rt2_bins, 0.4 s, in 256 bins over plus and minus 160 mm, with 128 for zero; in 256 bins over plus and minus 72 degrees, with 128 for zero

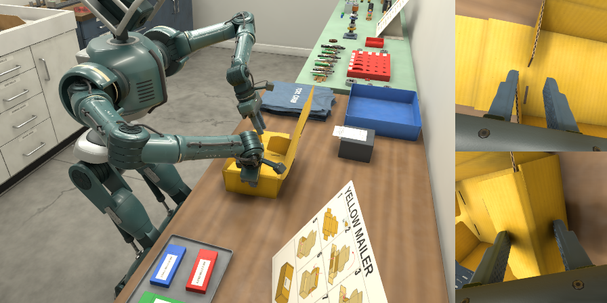R 505 -100 72, -4 55 -84, 7 -83 -55, 50. L 458 130 104, 43 3 -90, 5 -100 -1, 30. Base. Camera 737 -983 746, -29 79 -54, 94 34 0

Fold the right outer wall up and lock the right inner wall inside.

0 127 128 129 128 128 128 139 128 128 128 128 128 128 185 128 128 128
